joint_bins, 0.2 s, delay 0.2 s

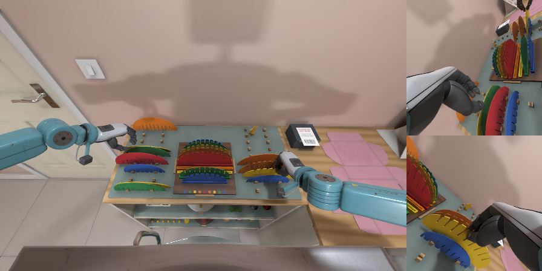R joints 34 67 -81 123 -10 -57 94, 381 -283 161, 21 -1 -98, 98 -3 21, 0, tips 15 39 124, 21 52 125, 4 52 125. L joints 51 68 -75 103 77 -26 -10, 454 283 214, 10 -9 -99, -75 65 -14, 19, tips 15 -29 124, 21 -64 125, 4 -64 126. Torso joints 476. Base. Head 0 52. Camera 100 0 726, 62 0 -79, 0 -100 0

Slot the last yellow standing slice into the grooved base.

129 129 129 133 131 125 126 0 128 128 128 128 128 128 128 128 128 128 128 128 128 128 128 128 52 128 128 128 128 128 128 128 128 128 128 128 128 128 128 128
